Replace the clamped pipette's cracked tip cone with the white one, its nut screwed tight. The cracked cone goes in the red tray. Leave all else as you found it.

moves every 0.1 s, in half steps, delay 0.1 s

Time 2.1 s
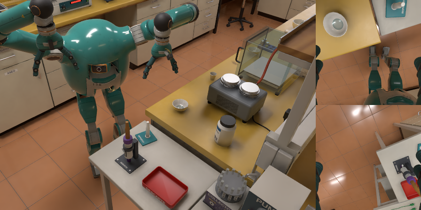C539 R407643472499600500591501541126t500425646i512574647m488574647e346619497 L508666509500600500409500459126t500575645i512426647m488426647e541623574

hold
B502498502
B507494508
B515487515
B523481523
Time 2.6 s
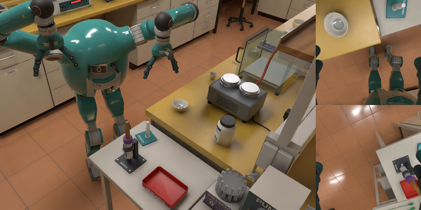C539 R409642469499600500590501543126t500425646i512574647m488574647e348619491 L509666509500600500410500457126t500575645i512426647m488426647e541623573

B529476529
B534472534
B537470537
B539468540
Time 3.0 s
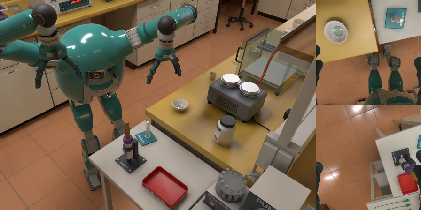C539 R418643450499600500585501552126t500425646i512574647m488574647e354619467 L513666499500600500414500449126t500575645i512426647m488426647e538623567

B540467541
B540467541
B537470537
B533473534
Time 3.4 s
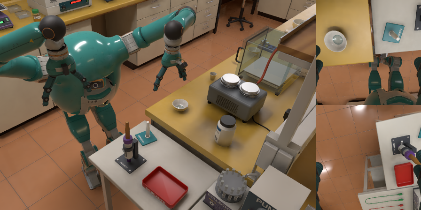C539 R431643428499600500578501562126t500425646i512574647m488574647e366619438 L519666489500600500421500438126t500575645i512426647m488426647e536623560

B527477529
B521482523
B515488515
B507494507
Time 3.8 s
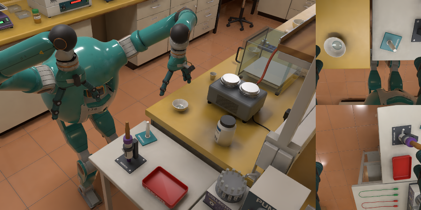C539 R440643417499600500574500568126t500425646i512574647m488574647e374619422 L523666484500600500426500433126t500575645i512426647m488426647e535623556

hold
hold
hold
hold
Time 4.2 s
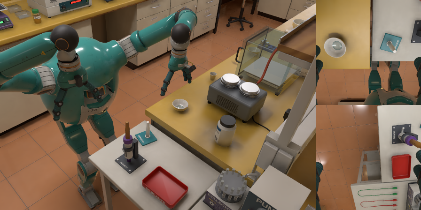C539 R440643418499600500574501568126t500425646i512574647m488574647e374619422 L523666485500600500426500433126t500575645i512426647m488426647e535623556

hold
hold
hold
E503501
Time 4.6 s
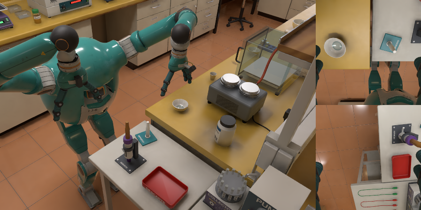C539 R440643417499600500574501568126t500425646i512574647m488574647e374619422 L523666484500600500426500433126t500575645i512426647m488426647e535623556

E519509
E543519
E560527
E557525
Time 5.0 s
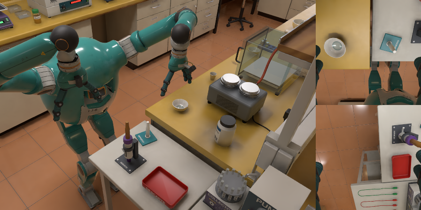C539 R440643417499600500574501568126t500425646i512574647m488574647e374619422 L523666484500600500426500433126t500575645i512426647m488426647e535623556

hold
hold
hold
hold
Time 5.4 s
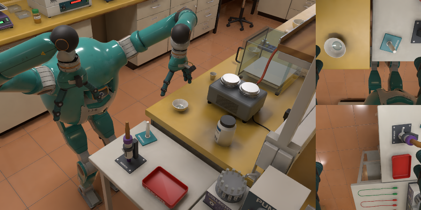C539 R440643417499600500574501568126t500425646i512574647m488574647e374619422 L523666484500600500426500433126t500575645i512426647m488426647e535623556

hold
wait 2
R496506495500494500500t500506500i500494500m500494500 L493500492500510500500t500493500i500507500m500507500
R493516490500484500500t500512500i500488500m500488500 L485500484500522500500t500488500i500512500m500512500
R488532479500472500500t500511500i500489500m500489500 L473502470500540500500t500489500i500511500m500511500
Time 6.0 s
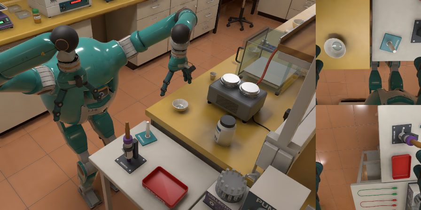C539 R439644416499600500570501572119t500431646i512567647m488567647e373620421 L522666483500600500421500439119t500568646i512433647m488433647e535623554

R481546468500460500500t500509499i500490499m500490499 L459502457500562500500t500491500i500511500m500511500
R475558459500446500500t500507500i500489500m500489500 L444502441500584500500t500493500i500510500m500510500e483500432
R472564454501438498500t500506500i500489500m500489500 L432502430500598500500t500494500i500504500m500504500e476500422
R474560458501442498500t500506500i500488500m500488500 L427504424500606500500t500494500i500504500m500504500e470508413
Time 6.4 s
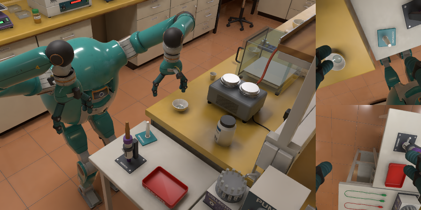C539 R434656408499600500537500593095t500442646i512554647m488554647e367628417 L510666471501600500400501494097t500558646i512445647m488445647e531623540

R479550465498452499500t500507500i500489500m500489500 L427504424499608502500t500502500i500503500m500503500e466512412
R486536475498466499500t500507500i500489500m500489500 L427504424499612502500t500492501i500511500m500511500e458516412
R492520487500480500500t500508500i500488500m500488500 L428502426497610500500t500498500i500501500m500501500e452516414
R496510495500490500500t500509500i500488500m500488500 L428504426498610499500t500491500i500506500m500506500e443518415
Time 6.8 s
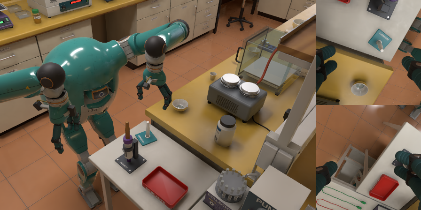C539 R431664403500600500512500599076t500449646i512542647m488542647e362633416 L496667456500600500422500563087t500554647i512451647m488451647e522627520

Rt500509500i500488500m500488500 L432502430500604500500t500501499i500496500m500496500e438518422
Rt500509500i500495500m500495500 L441502439499590502500t500502499e442516434
R500500500t500509500i500495500m500495500 L453502450497572500500
Rt500512500 L469502467498548499500
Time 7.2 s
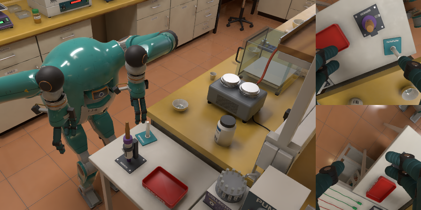C539 R431665402500600500510500600054t500460646i512531647m488531647e362633416 L482667441500600500483500599088t500553646i512448647m488448647e509630506

Rt500503499i500497499m500497499 L480500480500530500500
Rt500511498i500490498m500490498 L492500491500514500500
Rt500502500i500498500m500498500
Rt500510498i500494499m500494499
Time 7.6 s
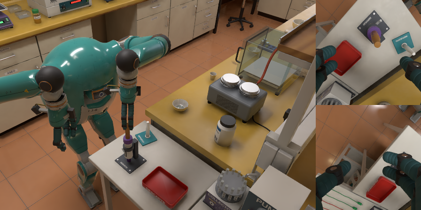C539 R431665402500600500510500600036t500471645i512524646m488524646e362633416 L478668437500600501503499600090t500554645i512447647m488447647e505631503

Rt500500501i500504501m500504501
L500502500499502502500t500494500i500503500m500503500
L496510505499506502500t500486500i500511500m500511500
Rt500499500 L494524511500510500500
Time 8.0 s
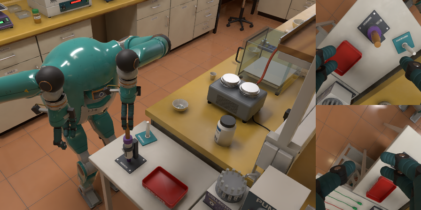C539 R431665402500600500510500600038t500472646i512526647m488526647e362633416 L478668438500600500504500600085t500551646i512449647m488449647e507631504

L490548517500520500500t500492500i500511500m500511500
L486572522500532500500i500511500m500511500
L491584516500540500500t500498500i500505500m500505500
L495588506500542500500t500496500i500505500m500505500
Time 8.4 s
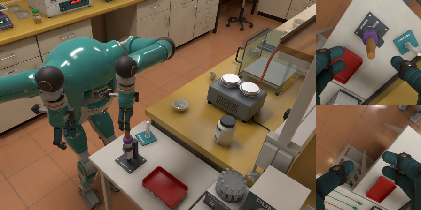C539 R431665402500600500510500600039t500471645i512527647m488527647e362633416 L476680441500600500523500597061t500541646i512463647m488463647e513638504

L498582503500538500500t500495500i500503500m500503500e520540497
L499572502500530500500t500492500i500507500m500507500e512530497
L500552500500520500500t500488500i500513500m500513500e510526497
L500534500500510500500t500488500i500513500m500513500
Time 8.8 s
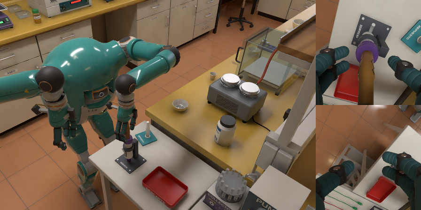C539 R431665402500600500510500600039t500471645i512527647m488527647e362633416 L475697442500600500547500588049t500534646i512468647m488468647e517646504

L500514500t500491500i500508500m500508500
L500506500t500493498i500506498m500506498
Lt500486495i500511496m500512496
Lt500480492i500515494m500516494
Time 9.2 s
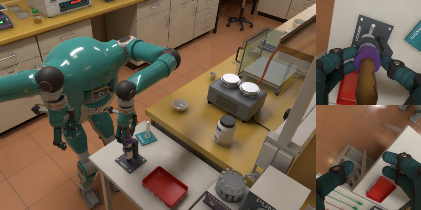C539 R431665402500600500510500600039t500471645i512527647m488527647e362632416 L475700442500600500550500587029t500523645i512478646m488477646e517647503

Lt500484494i500512496m500514496
Lt500485495
Lt500484495i500512497m500514496
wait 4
L499498502500452500500t500486495i500511496m500513496
L499498502500404500500
L500498500500386500500
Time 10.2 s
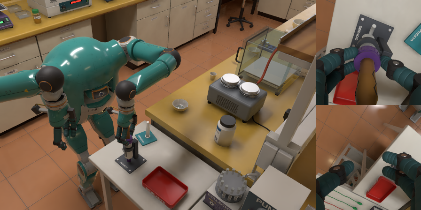C539 R431665402500600500510500600039t500471645i512527647m488527647e362632416 L475700442500600500516500599029t500523645i512478646m488477647e517646504

L500498500500386500500t500483494i500514496m500515496e495480504
L500498500500386500500t500481492i500515495m500517494
L500496500502384501500t500480492i500516495m500518494
L500496500502384501500e492476504
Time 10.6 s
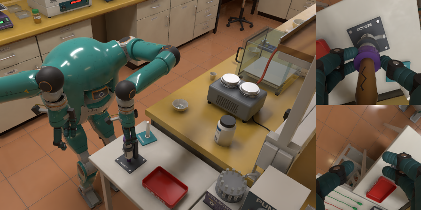C539 R431665402500600500510500600039t500471645i512527647m488527647e362633416 L475700441500600500435500576028t500523645i512478646m488477647e516643504

L500498500500386500500
L500496500500386500500
L502496501500386500500
L502496501500386500500e489474504
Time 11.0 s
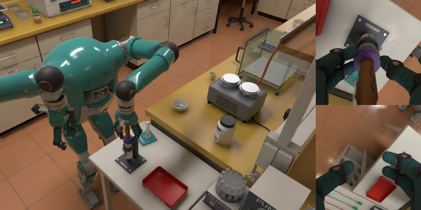C539 R431665402500600500510500600039t500471645i512527647m488527647e362633416 L475700441500600500401500511028t500523645i512478646m488477646e514638505

L500496500502384501500
L500496500502384501500
L500496503500386500500e485472504
L500496503500386500500
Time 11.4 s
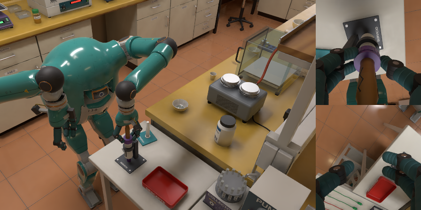C539 R431665402500600500510500600039t500471645i512527647m488527647e362633416 L475700441500600500436500424028t500523645i512479646m488477646e511633506

L499496502500386500500
L499496502500386500500
L499496502500386500500i500515495m500516495e481472506
L500496500500386500500
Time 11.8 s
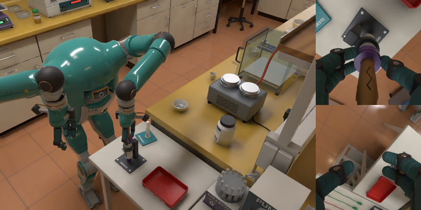C539 R431665402500600500510500600039t500471645i512527647m488527647e362633416 L476700441500600500505500400028t500523645i512479646m488478646e508628507

L500496500500384500500
L500496500499384502500e475470507
L500496500499386502500
L500496500500386500500
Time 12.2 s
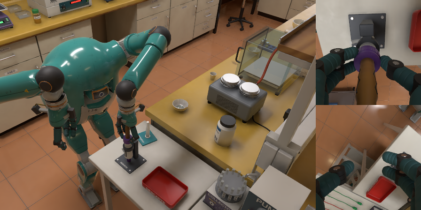C539 R431665402500600500510500600039t500471645i512527647m488527647e362633416 L476700442500600500586500449028t500523645i512479646m488477647e503622508

L500494500500384500500
L500494500500384500500
L500494500500386500500t500481493i500515495e460472503
L500494500500386500500
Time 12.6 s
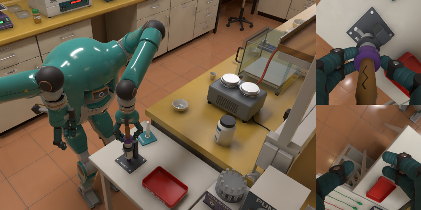C539 R431665402500600500510500600039t500471645i512527647m488527647e362633416 L476700442500600500598500522028t500523645i512479646m488477647e496616509

L500494500500386500500
L500494500500384500500
L500494500500394500500t500486495i500511496m500512496e449478502
L501494498500434500500t500495499i500504499m500504499
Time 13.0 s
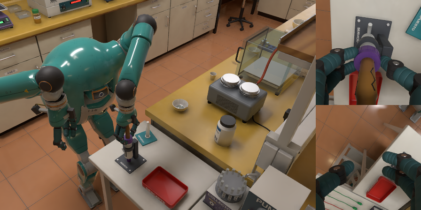C539 R431665402500600500510500600039t500471645i512527647m488527647e362633416 L475700442500600500547500588028t500523645i512479646m488477647e486611509

Lt500501500i500499500m500499500
Lt500502500i500498500m500498500
L502498501500510500500t500502499i500497500m500496500
L499502502500550500500t500503500i500496500m500495500e530510500
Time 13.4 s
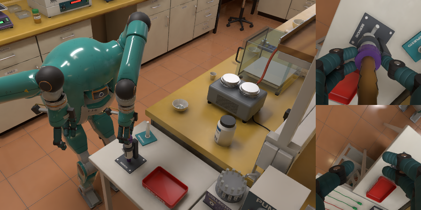C539 R431665402500600500510500600039t500471645i512527647m488527647e362633416 L475699442500600500531500595034t500526645i512476647m488475647e485611509

L499504502500592500500t500504500i500495500e567528497
L503504500500612500500t500503500e572538496
L503502500500614500500e567542497
L500500500501612498500
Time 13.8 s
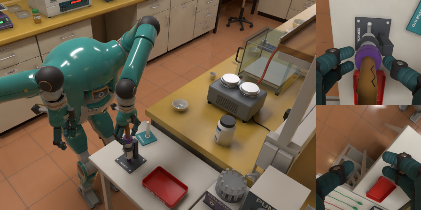C539 R431665402500600500510500600039t500471645i512527647m488527647e362633416 L476700442500600500583500555041t500530645i512472647m488472647e499618509

L500500500500614500500
L498502499500614500500
L500502500500614500500
L500500500500614500500
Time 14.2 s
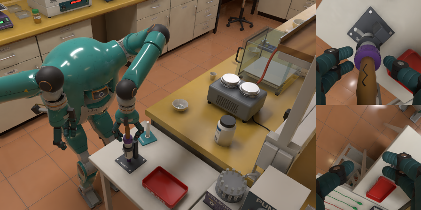C539 R431665402500600500510500600039t500471645i512527647m488527647e362633416 L476699442500600500592500462042t500530645i512471647m488471647e506625507

L498500499500614500500
L498502499498612499500
L500502500498614499500
L499500502500614500500e512520497
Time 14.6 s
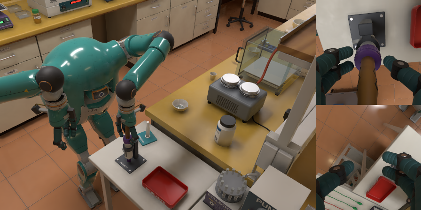C539 R431665402500600500510500600039t500471645i512527647m488527647e362633416 L475700441500600500541500409042t500530645i512471647m488471647e510631506

L497500500500614500500
L497500500500614500500
L500500500500614500500
L500502500500614500500
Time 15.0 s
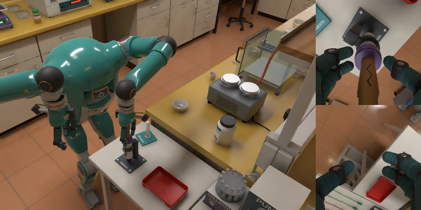C539 R431665402500600500510500600039t500471645i512527647m488527647e362633416 L475700441500600500458500409042t500530645i512471647m488471647e513636505

L500502500500616500500e506518495
L499500502500614500500
L499500502500614500500
L499502502499614502500
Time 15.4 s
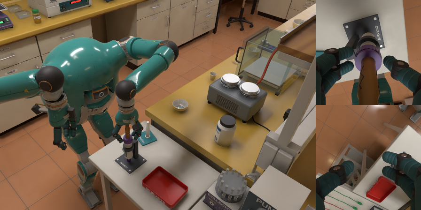C539 R431665402500600500510500600039t500471645i512527647m488527647e362633416 L475700442500600500403500474042t500530645i512471647m488471647e515641505

L500500500499614502500
L500500500498614499500e504512498
L500500500498614499500
L500502500500614500500
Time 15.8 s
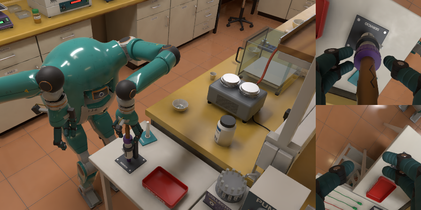C539 R431665402500600500510500600039t500471645i512527647m488527647e362633416 L475700442500600499424501565042t500530645i512471647m488471647e516644504

L502502501500614500500
L502500501500614500500
L502500501500616500500e503508500
L500500500500614500500
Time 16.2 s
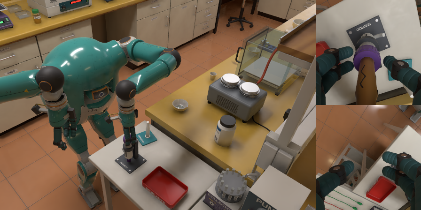C539 R431665402500600500510500600039t500471645i512527647m488527647e362633416 L476700442500600500501500600042t500530645i512471647m488471647e517648503

L500500500500604500500t500496500i500505500m500505500
L500502500500566500500t500490500m500506500
Lt500495500i500506500
Lt500495500i500506500m500501500
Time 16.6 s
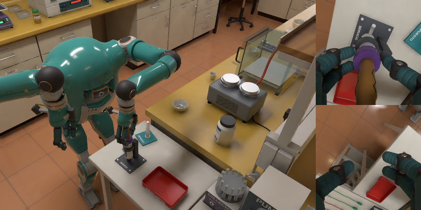C539 R431665402500600500510500600039t500471645i512527647m488527647e362632416 L476700442500600500549500587033t500525645i512475647m488475647e517650503

Lt500499500i500501500m500502500
Lt500489496i500508497m500510497
Lt500480493i500514495m500517495
Lt500482493m500515495
Lt500483494i500512496
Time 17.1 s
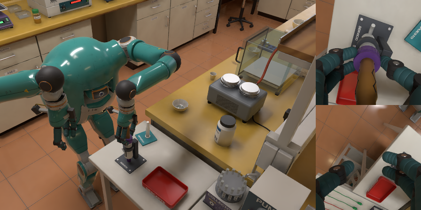C539 R431665402500600500510500600039t500471645i512527647m488527647e362632416 L476700442500600500549500587029t500523645i512477646m488476647e517650503

L500500500500474500500
L499500502500428500500
L499498502500396500500
L499498502500388500500
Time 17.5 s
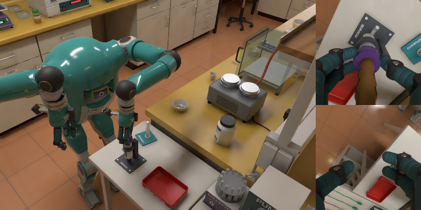C539 R431665402500600500510500600039t500471645i512527647m488527647e362632416 L475700442500600500494500600029t500523645i512477646m488476647e517648503

L500498500500386500500t500481493i500514496m500516495e495478504
L500498500502386501500t500479492i500516495m500518494
L500498500502386501500t500478491i500517495m500519494
L500498500500384500500
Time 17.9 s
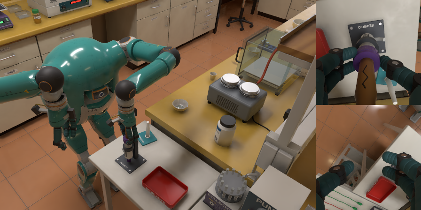C539 R431665402500600500510500600039t500471645i512527647m488527647e362633416 L475700442500600500420500561029t500522645i512477646m488476647e516645504

L500498500500384500500
L500498500500386500500t500479492m500518494e493480502
L500498500502384501500
L500498500502386501500
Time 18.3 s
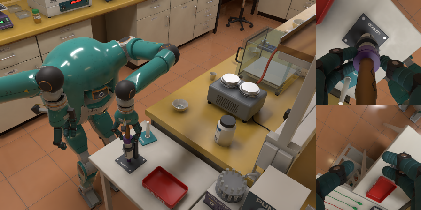C539 R431665402500600500510500600039t500471645i512527647m488527647e362633416 L475700441500600500402500478029t500522645i512477647m488476647e515641504

L500498500500386500500e489476502
L502498501500386500500t500480492i500515495
L502498501500386500500
L502498501502386501500e488476503
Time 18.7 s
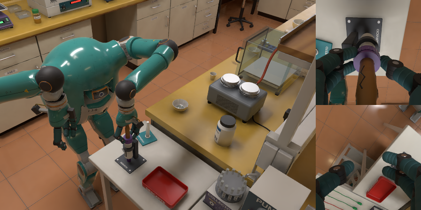C539 R431665402500600500510500600039t500471645i512527647m488527647e362633416 L475700441500600500454500411029t500523645i512477646m488476647e513636505

L500498500502386501500
L500498500500386500500
L502498501500386500500
L502498501500386500500e484472505
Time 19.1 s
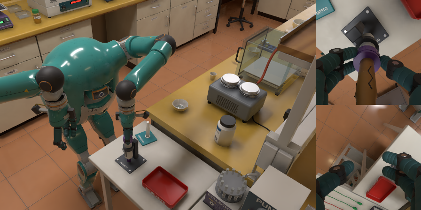C539 R431665402500600500510500600039t500471645i512527647m488527647e362633416 L476700441500600500538500407029t500523645i512477646m488476647e511631506

L500498500500386500500
L500496500500386500500
L500496500500386500500
L500498500500386500500
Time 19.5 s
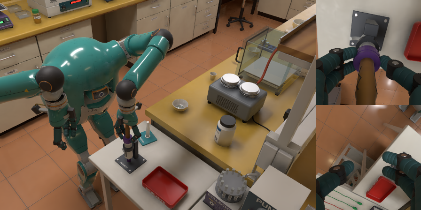C539 R431665402500600500510500600039t500471645i512527647m488527647e362633416 L476700442500600500595500468029t500523645i512477646m488476647e507626507

L500496500500384500500e475470507
L500496500500384500500
L500496500500386500500
L500496500499386502500
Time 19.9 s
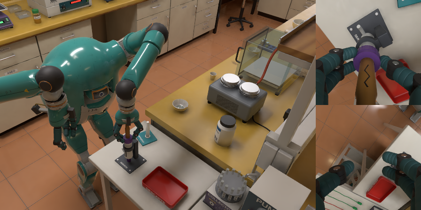C539 R431665402500600500510500600039t500471645i512527647m488527647e362633416 L476700442500600501591500542029t500523645i512477646m488476647e501620508

L500496500499394502500
L500496500500410500500e465476504
L498498499501422498500e429462502
L501496498500440500500t500489496i500508497m500509497e412458502
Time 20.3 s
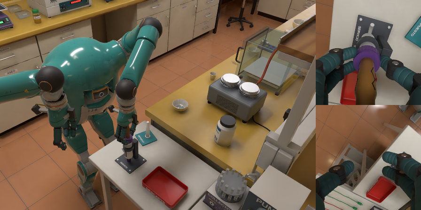C539 R431665402500600500510500600039t500471645i512527647m488527647e362633416 L475700442500600501541499591029t500523645i512477646m488476647e491614509

L501496498498472499500t500499500i500501500m500501500
Lt500501500i500499500m500499500
Lt500502500i500497500m500497500
L503498500500524500500t500502500i500496500m500496500
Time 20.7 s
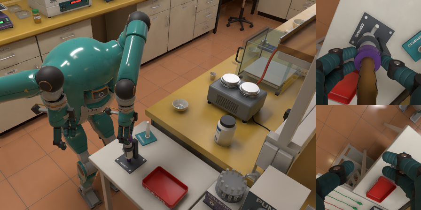C539 R431665402500600500510500600039t500471645i512527647m488527647e362633416 L476699442500600500532500595035t500526646i512475647m488474647e484611509

L500500500500568500500t500504500i500495500m500496500e548520499
L498502499502602501500i500497500e574536498
L502504501502612501500e571542495
L501502498500612500500e558540496
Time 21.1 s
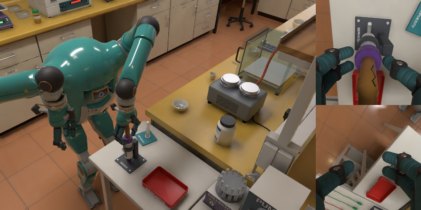C539 R431665402500600500510500600039t500471645i512527647m488527647e362633416 L476699442500600500582500557041t500529646i512472647m488471647e497617509

L500502500498614499500
L500500500498614499500
L498500499500614500500
L498500499500612500500
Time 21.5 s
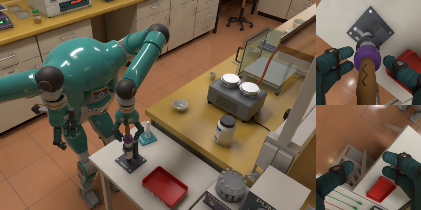C539 R431665402500600500510500600039t500471645i512527647m488527647e362633416 L476699441500600500597500474042t500530646i512472647m488471647e505624508

L500502500500612500500
L500502500500614500500
L500500500500614500500
L498500499498614499500e511518496
